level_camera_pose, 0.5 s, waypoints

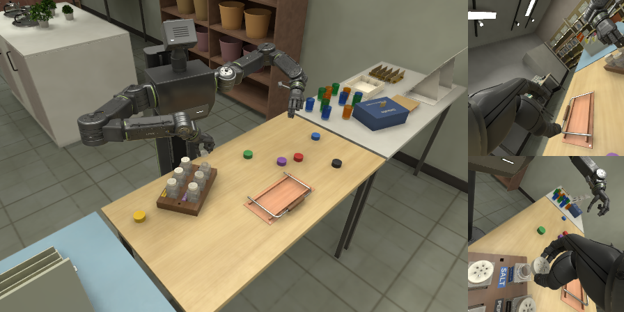R -107 802 1052, 0 100 0, 77 0 64, 28, tips 12 19 104, 20 61 105, 5 60 105, -8 36 47, -18 35 43. L 259 718 1214, -9 86 -49, 15 50 85, 49, tips 13 -8 105, 20 -70 105, 5 -70 105, -8 -34 55, -17 -32 50. Base. Camera 970, 1 61 79, 100 -2 0
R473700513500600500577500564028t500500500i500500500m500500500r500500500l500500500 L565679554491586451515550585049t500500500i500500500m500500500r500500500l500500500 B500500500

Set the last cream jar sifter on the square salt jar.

R474707515500600501576500565013t502520494i499487497m500491497r499499500 L565679553491586451515550585049t500501500m500499500
